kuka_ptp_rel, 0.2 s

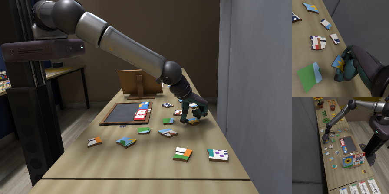R joints 49 98 56 58 -41 29 -59, 659 -145 4, 0 0 -100, 79 61 0, 29, tips 16 16 107, 16 77 108, 6 44 74, -10 40 66, -22 39 59. Torso joints 799. Base. Camera 580 -870 319, -13 95 -27, 99 11 -7

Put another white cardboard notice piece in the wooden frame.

PTP_REL {A1 -0.07, A2 0.05, A3 0.00, A4 -0.09, A5 0.02, A6 -0.01, A7 -0.03}
GRIP(24.0)
SET_thumb({thumb_x 0.5, thumb_y 4.0, thumb_z 0.3})
SET_index({index_x 0.5, index_y -3.9, index_z 0.1})
